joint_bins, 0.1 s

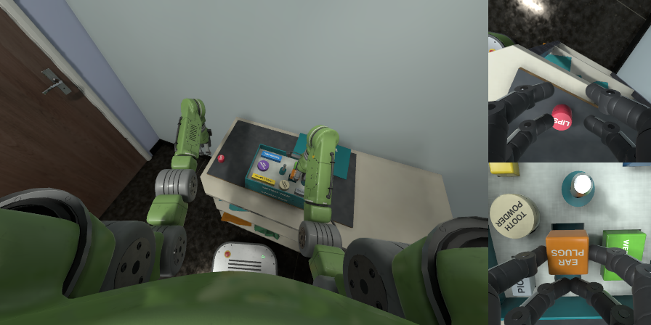R joints 4 -16 55 78 110 160 123, 459 -225 131, 0 0 -100, 95 -30 0, 34, tips 19 -26 146, 18 24 146, -18 6 145, -18 -5 145. L joints 4 11 57 33 136 125 -38, 587 236 115, 0 0 -100, 99 17 0, 30, tips 18 23 146, 18 -23 146, -18 -24 147, -18 23 146. Torso joints 760. Base. Camera 103 5 792, 52 4 -85, 7 -100 0

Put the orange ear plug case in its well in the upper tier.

128 128 127 129 129 127 129 39 128 128 128 128 128 128 128 128 128 128 128 128 128 128 128 128 128 128 128 60 128 128 128 128 128 128 128 128 128 128 128 128 128 128 128 128
